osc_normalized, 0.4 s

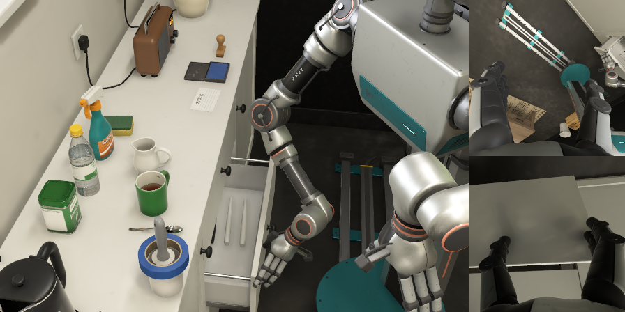R 382 -138 175, 44 -31 -85, 56 83 -1, 124, tips 0 -72 145, 23 70 147, 0 70 147, -23 104 128. L 477 465 813, 0 0 -100, 0 -100 0, 126, tips 0 76 145, 23 -74 147, 0 -74 147, -23 -74 147. Base. Camera 979 910 1625, -33 -69 -65, -90 43 0

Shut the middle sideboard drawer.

[0.406, -0.273, 0.005, -0.135, -0.191, -0.002, -0.96, 0.000, 0.000, 0.000, 0.000, 0.000, 0.000, 0.000, 0.000, 0.000, 0.000, 0.000, -0.001, 0.000, 0.000, 0.000, 0.000, 0.000, 0.000, -1.00, 0.000, 0.000, 0.000, 0.000, 0.000, 0.000, 0.000, 0.000, 0.000, 0.000, 0.000, 0.000, 0.000, 0.000, 0.000]
